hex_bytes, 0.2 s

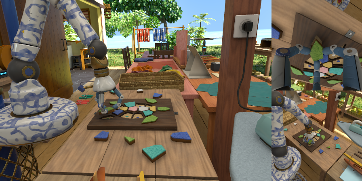R -126 301 737, 10 100 -3, 20 1 98, 36, tips 0 -27 132, 22 13 133, -22 13 132. Base. Camera 348, -1 28 96, 100 4 0

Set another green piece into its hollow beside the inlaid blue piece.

8007F1835800800800D9F800800800800800800800800800800800800
